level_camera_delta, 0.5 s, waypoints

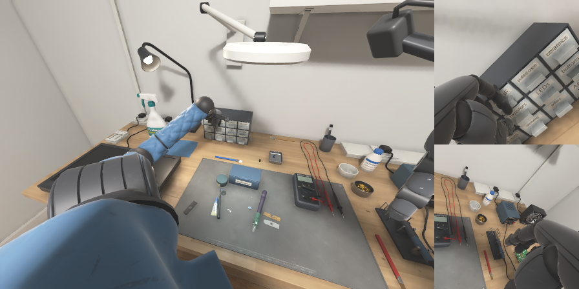R 249 155 129, 0 100 0, 88 0 48, 96, tips 17 -13 122, 29 106 124, 6 107 125, -18 107 121. L -9 396 706, -4 97 23, -28 21 -94, 0, tips 20 -54 118, 26 -78 124, 6 -44 75, -13 -40 67. Camera 507, 0 58 82, 100 0 0

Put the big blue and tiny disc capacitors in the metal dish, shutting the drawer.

R500500501500500500500 L498498492500500500500t500500500i501486501m500500500r500500500
